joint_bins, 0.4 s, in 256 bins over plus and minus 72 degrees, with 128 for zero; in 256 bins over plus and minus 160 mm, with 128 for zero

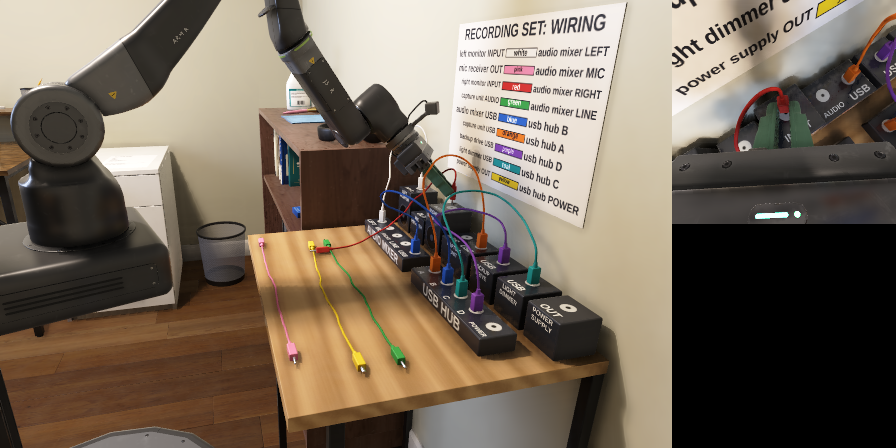R joints 6 56 87 -88 29 121, 720 -183 900, 46 -53 -71, -75 -66 1, 11. Torso joints 478. Base. Camera 19 -835 1153, 52 79 -34, 84 -55 0

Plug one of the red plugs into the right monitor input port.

128 130 128 125 128 131 0 128 128 128 128
